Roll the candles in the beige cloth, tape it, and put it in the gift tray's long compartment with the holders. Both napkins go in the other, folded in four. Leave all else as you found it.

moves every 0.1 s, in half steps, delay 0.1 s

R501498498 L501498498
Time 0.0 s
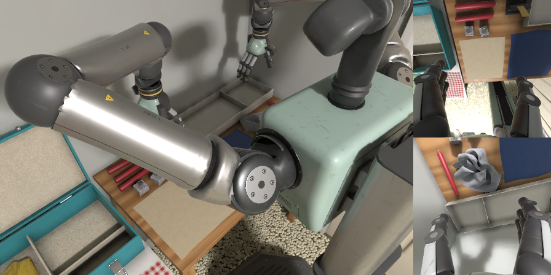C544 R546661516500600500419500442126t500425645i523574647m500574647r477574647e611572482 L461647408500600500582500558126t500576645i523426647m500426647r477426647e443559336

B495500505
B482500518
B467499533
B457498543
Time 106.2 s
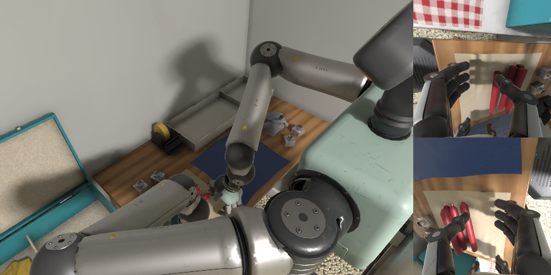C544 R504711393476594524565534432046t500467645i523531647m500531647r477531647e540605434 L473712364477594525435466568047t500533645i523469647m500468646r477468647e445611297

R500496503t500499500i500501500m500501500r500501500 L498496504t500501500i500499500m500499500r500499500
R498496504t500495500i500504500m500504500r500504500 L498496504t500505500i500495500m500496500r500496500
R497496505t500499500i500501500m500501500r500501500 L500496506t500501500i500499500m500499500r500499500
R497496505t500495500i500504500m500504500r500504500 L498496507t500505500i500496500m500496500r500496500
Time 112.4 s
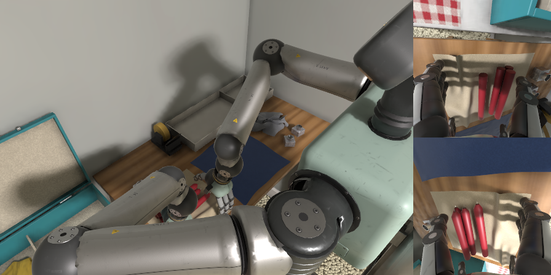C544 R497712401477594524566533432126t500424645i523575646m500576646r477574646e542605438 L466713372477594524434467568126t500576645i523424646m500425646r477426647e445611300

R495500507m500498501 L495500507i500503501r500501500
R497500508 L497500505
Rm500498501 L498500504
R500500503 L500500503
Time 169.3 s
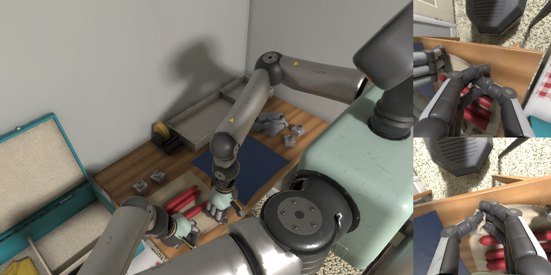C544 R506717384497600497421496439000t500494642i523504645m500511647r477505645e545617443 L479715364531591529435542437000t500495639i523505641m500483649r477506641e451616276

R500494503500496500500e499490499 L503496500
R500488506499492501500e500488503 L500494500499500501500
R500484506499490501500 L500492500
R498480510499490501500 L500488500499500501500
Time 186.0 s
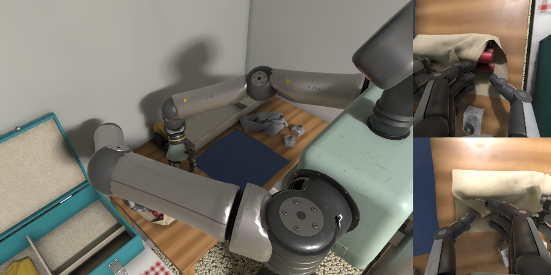C544 R474714419513591460430479432022t500479645i523520647m500519646r477519647e537619427 L447714395545589491431528433025t500522645i523472647m500480646r477480647e452612345

R506498500 Li500501500
L503498497i500504500
R507498502 L502498496i500505500
R507498502 L500498497i500506500
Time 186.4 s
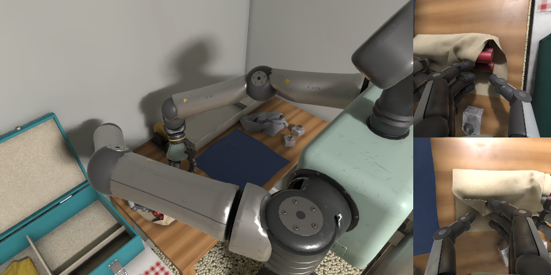C544 R474714419513591460430479432022t500479645i523520647m500519646r477519647e537619427 L447715395545589491431528433024t500522645i523472647m500480646r477480647e452612345

L500498497i500506499
R507496502 L500496497i500505499
L500496497i500505499
R507496502t500498500i500501500m500502500r500502500 L500496497t500502500i500501500m500498500r500498500
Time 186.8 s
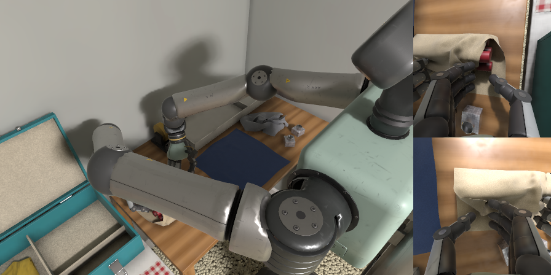C544 R474713420513591460430479432022t500479645i523520647m500519646r477519647e537619428 L446714395545589491431528433024t500522645i523479647m500480646r477480647e452612345

R508492503501502501500 L499490499501500504500i500499500
R510484505505502503500 L499482499501498507500
R508472506510502505500t500497500i500503500m500503500r500503500 L500472500502498511500t500502500i500497500m500498500r500498500
R509464508512502505500t500499500i500502500m500501500r500501500 L500466500504498513500r500499500
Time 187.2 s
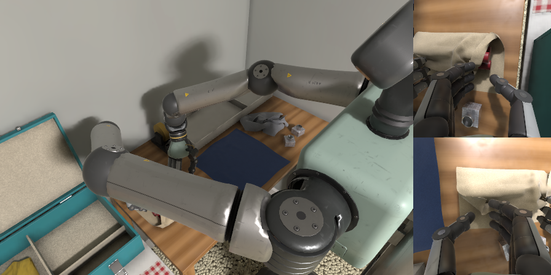C544 R475711421511592462429480432025t500478645i523520647m500521647r477521647e538617431 L445712395542590492431526433028t500524645i523479647m500478646r477478647e451610343

R509460508512502505500t500496500i500504500m500504500r500504500 L497460500505498514500t500503500i500496500m500497500r500497500
R508462509512502505500t500499500i500501500m500501500r500501500 L499462499503498516500t500501500i500499500m500499500r500499500
R507464507512502505500t500495500i500504500m500504500r500504500 L499464501503496516500t500504500i500496500m500496500r500496500
R507470507511502503500t500499500i500501500m500501500r500501500 L499470501504496513500t500501500i500499500m500499500r500499500
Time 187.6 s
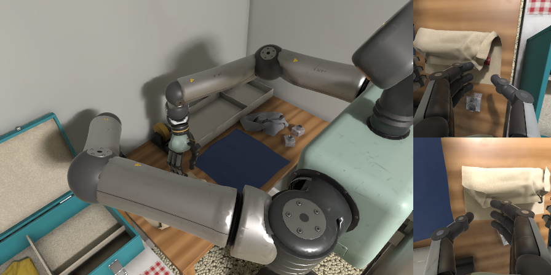C544 R475703423507596471429484431031t500475645i523523647m500523647r477524647e542609439 L444704395531595495429520432032t500526645i523476647m500476647r477476647e448604335

R505482503507500502500t500496500i500504500m500504500r500504500 L500482500t500504500i500496500m500496500r500496500
R504490502t500497500 L501490499500500503500
R504496502501500501500 Li500498500m500498500r500498500
hold
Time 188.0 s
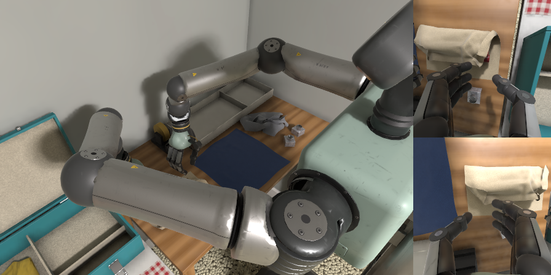C544 R476700424505597476429486431038t500472645i523527647m500527647r477527647e544606441 L443701395527596497429518431039t500529645i523472647m500472647r477472647e448601332

hold
hold
R503498497
hold
R501498499
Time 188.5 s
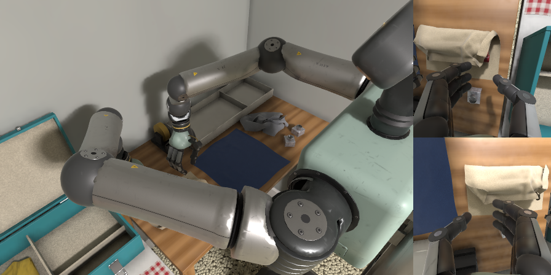C544 R476700424505597476429486431039t500471645i523528647m500528647r477528647e545605442 L443701395527596497429518431040t500530645i523472647m500472647r477472647e448601332

R501498499
hold
hold
R504500502t500499500i500501500m500501500r500501500 L503500503503500503500t500501500i500499500m500499500r500499500
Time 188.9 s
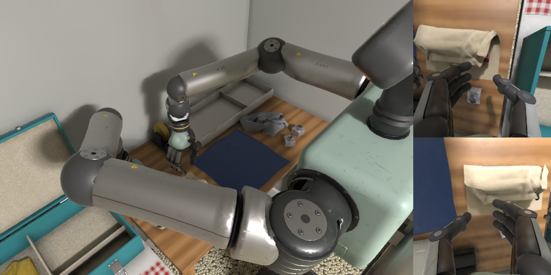C544 R475700424505597476429486431039t500471645i523528647m500528647r477528647e544605441 L443701395527596497429518431040t500530645i523472647m500472647r477472647e448601332

R507500505503500500500 L503502506503500506500
R507500507506502500500t500496500i500504500m500504500r500504500 L501504507504498507500t500504500i500496500m500496500r500496500
R509500510507502502500t500499500i500501500m500501500r500501500 L501506513505498512500t500501500i500499500m500499500r500499500
R511500512508500503500t500496500i500504500m500504500r500504500 L499510514508498515500t500504500i500496500m500496500r500496500
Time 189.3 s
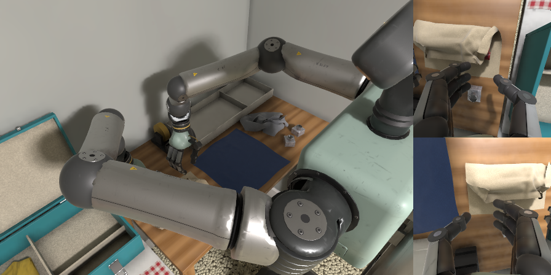C544 R476700425505598478429488431043t500469645i523530647m500530647r477530647e545605442 L443702396523597499429516431043t500531645i523470647m500470647r477470647e447601331

R509502513511500503500t500499500i500501500m500501500r500501500 L499510517509498516500t500501500i500499500m500499500r500499500
R509502513511502503500t500495500i500504500m500504500r500504500 L498512515508498515500t500504500i500496500m500496500r500496500
R509504513511502503500t500499500i500501500m500501500r500501500 L499512514506498513500t500501500i500499500m500499500r500499500
R509504513508500503500t500496500i500504500m500504500r500504500 L499514511505498512500t500504500i500496500m500496500r500496500
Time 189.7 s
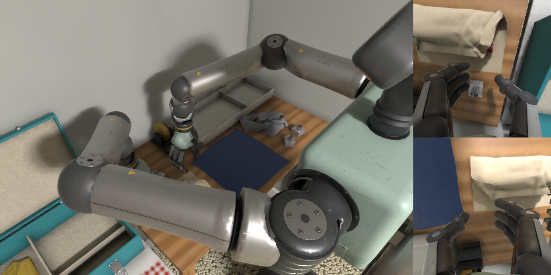C544 R477701429502599486428492431048t500466645i523532647m500532647r477532647e547604444 L442705400512599505429512431048t500534645i523468647m500468647r477468647e447602329

R507506510507500505500t500494500i500506500m500506500r500506500 L500514508502500509500t500506500i500495500m500495500r500495500
R505508509507500505500 L501516504i500495500m500495500r500495500
R504512507507500505500 L501518501
R504516504504500504500 L500520500
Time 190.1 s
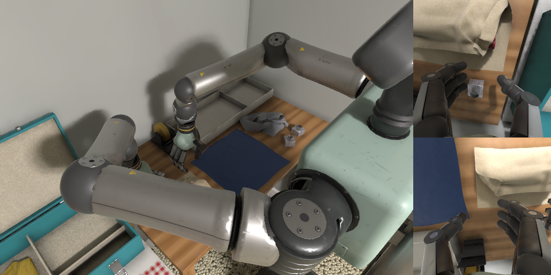C544 R478703431499600492428493430058t500462645i523537647m500537647r477537647e548604446 L441709402507600506428510431057t500538645i523463647m500463647r477463647e447604330

R504520504504502504500 L500520500500500503500
R503520506504502504500 L503520500
R503516506504500504500 L503516500
R503510503 L503508500
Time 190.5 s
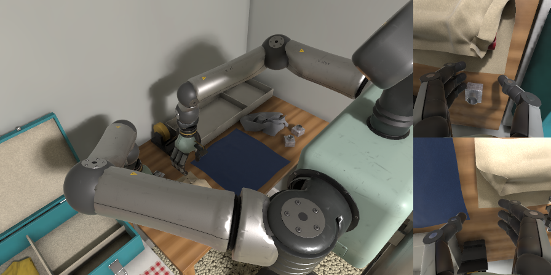C544 R478707432496600494428493431060t500461645i523538647m500538647r477538647e549606448 L441713402506600506428509431059t500539645i523463647m500463647r477463647e447607331

L503502500
hold
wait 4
R504498502
hold
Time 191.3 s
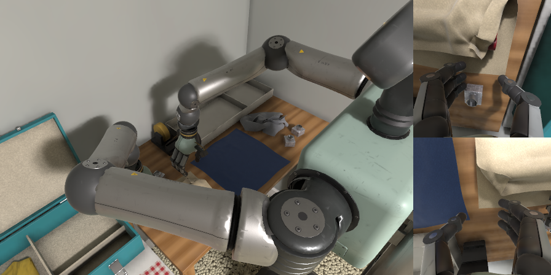C544 R478708433495600495428493431060t500461645i523538647m500538647r477538647e549607448 L441714402506600506428509431059t500540645i523463647m500463647r477463647e447608332

hold
R503498500
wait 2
L501500499
L503504497
L503508497501500499500
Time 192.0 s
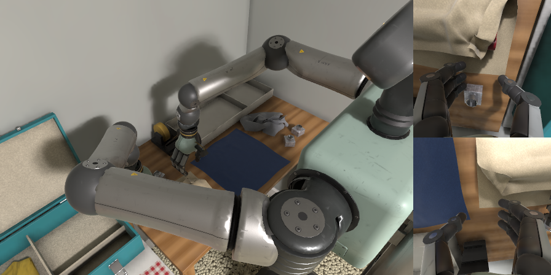C544 R478708433495600495428493431060t500461645i523538647m500538647r477538647e549607448 L441715402506600506428509431059t500540645i523463647m500463647r477463647e447608332

L504510499e500502506
L503510497501500499500
L504506499
L504504499
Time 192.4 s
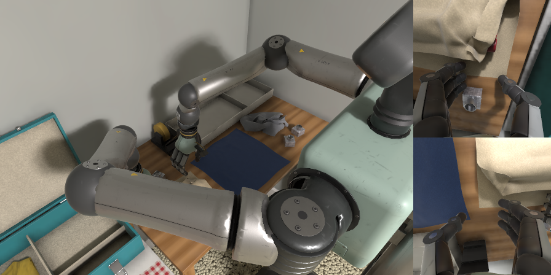C544 R478708433495600495428493431060t500461645i523538647m500538647r477538647e549607448 L441717402507599507428510431059t500540645i523463647m500463647r477463647e447608332

Lt500499500i500501500m500501500r500501500
L504502502
L505502503501500499500t500498500
L508500503t500497500i500502500m500502500r500502500
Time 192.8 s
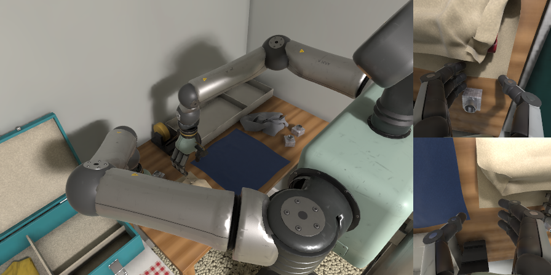C544 R478708433495600495428493431060t500461645i523538647m500538647r477538647e549607448 L441718402507600507428510431059t500540645i523463647m500463647r477463647e447609332

L510500505t500498500i500501500m500501500r500501500
L511500506t500497500i500502500m500501500r500502500
L509500508t500493499i500503499m500503499r500503499
L509500508t500490498i500505499m500505499r500505499
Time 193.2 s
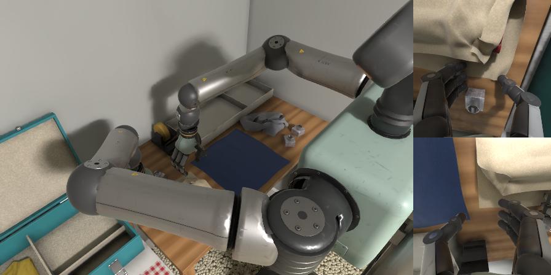C544 R478708433495600495428493431060t500461645i523538647m500538647r477538647e549607448 L442718403507599507428510431057t500539645i523464647m500464647r477464647e447609332

L511500506501500499500t500493499m500504500
L511500506t500502501i500499501m500499501r500499501
L510498505i500498501m500498501r500498501
Lt500506501
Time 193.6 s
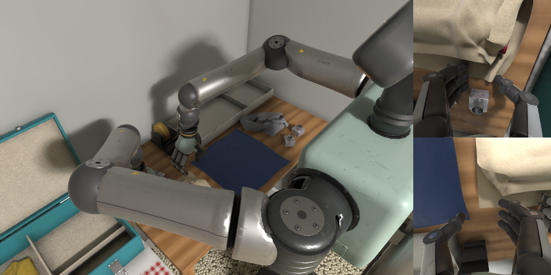C544 R478708433495600495428493431060t500461645i523538647m500538647r477538647e549607448 L444718404508599508428511431048t500533644i523467646m500467647r477467647e447609333

L504500502
Lt500504501
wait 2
Lt500499500i500501500m500501500r500501500
Lt500495499i500503499m500503499r500503499
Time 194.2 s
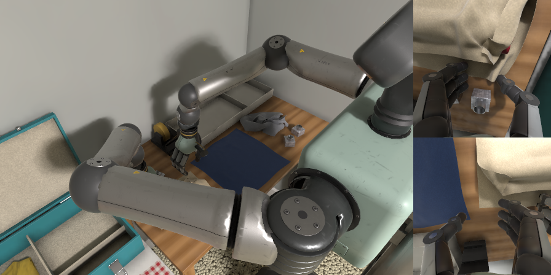C544 R478708433495600495428493431060t500461645i523538647m500538647r477538647e549607448 L444717405508599508428511431052t500536645i523466647m500466647r477466647e448609334

L500502497t500492498i500505499m500505499r500505499
L500502497
L499500496t500490498i500505499m500505499r500505499
L499498496499500501500t500500501i500501500m500501500r500501500
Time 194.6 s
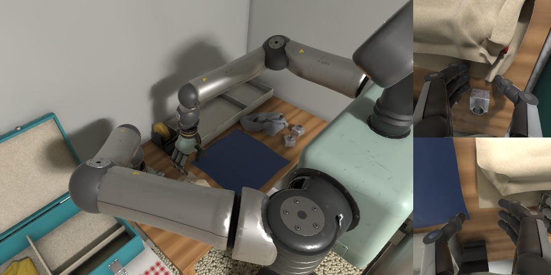C544 R478708433495600495428493431060t500461645i523538647m500538647r477538647e549607448 L444718405508599508428511431042t500530644i523470646m500470646r477470646e448609334

L499498496t500499502i500503501m500503501r500503501
L499498496t500500501i500501501m500500501r500501501
L499500496499500501500t500501501i500500501r500500501
L499500496t500498500i500502500m500503500r500503500
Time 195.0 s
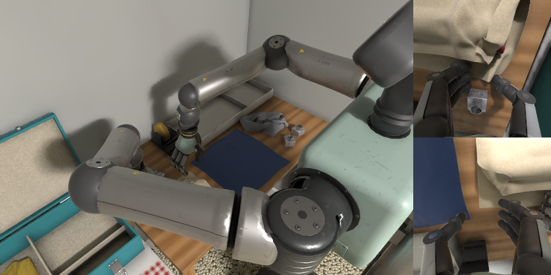C544 R478708433495600495428493431060t500461645i523538647m500538647r477538647e549607448 L443718404507599507428510431037t500527644i523473647m500472646r477473647e448609333

L499500496t500497501i500505500m500505500r500505500
L499500496t500496501
L499500496t500497501i500505500m500505500r500505500
L500500497499500501500t500496500i500505500m500505500r500505500
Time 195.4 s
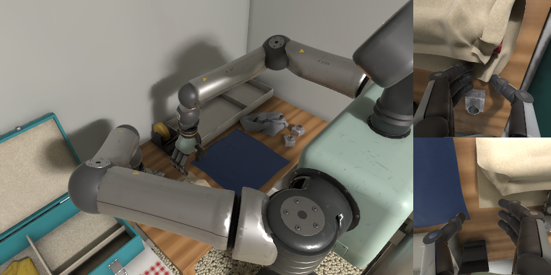C544 R478708433495600495428493431060t500461645i523538647m500538647r477538647e549607448 L442718403507600506428509431029t500523645i523477647m500476646r477477647e447609333

L500500497t500497500i500505500m500505500r500505500
Lt500499500i500501500m500501500r500501500
Lt500495499i500502499m500502499r500502499
L501498499t500498500i500503500m500502500r500503500
L500498497t500496500i500505500m500504500r500505500
